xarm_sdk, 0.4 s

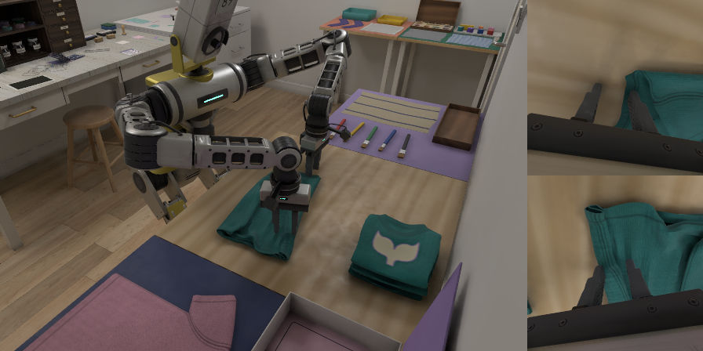R 512 -129 31, 4 1 -100, -85 -52 -4, 32. L 384 151 15, 1 -5 -100, 21 -98 5, 40. Base. Camera 951 -683 660, -56 61 -56, 73 68 1
right.set_servo_cartesian([512.0, -129.4, 31.2, -177.6, -0.7, -58.8])
right.set_gripper_position(247)
left.set_servo_cartesian([384.1, 150.6, 14.9, 177.2, 0.1, 12.4])
left.set_gripper_position(310)
base.move(0.0, 0.0, 0.0)

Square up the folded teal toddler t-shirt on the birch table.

right.set_servo_cartesian([511.0, -130.3, 22.1, -176.3, -1.2, -57.8])
left.set_servo_cartesian([384.1, 150.6, 14.7, 177.2, 0.1, 12.4])
